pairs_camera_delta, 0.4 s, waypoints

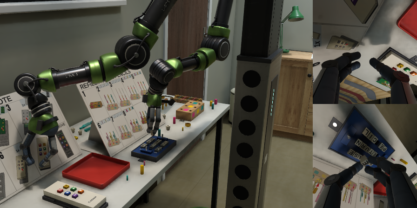R -21 99 1372, -9 100 0, 30 3 -95, 5, tips 0 -12 145, 12 14 147, -12 6 145. L -372 178 1084, -20 98 2, 98 20 -2, 18, tips 0 18 145, 12 -17 147, -12 -16 146. Base. Camera 604, 1 -95 -31

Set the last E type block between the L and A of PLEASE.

R: position x=-19 y=+26 z=-10 rotation rx=+0.3 ry=-19.2 rz=+0.6 grip=-5 thumb thumb_x=+0 thumb_y=+3 thumb_z=-1 index index_x=+0 index_y=-6 index_z=-2 middle middle_x=+0 middle_y=+1 middle_z=+0 | L: position x=+0 y=+0 z=+0 grip=+1 thumb thumb_x=+0 thumb_y=+0 thumb_z=+0 index index_x=+0 index_y=+0 index_z=+0 middle middle_x=+0 middle_y=+0 middle_z=+0 | base forward=+0 left=+0 turn_left=+0.0
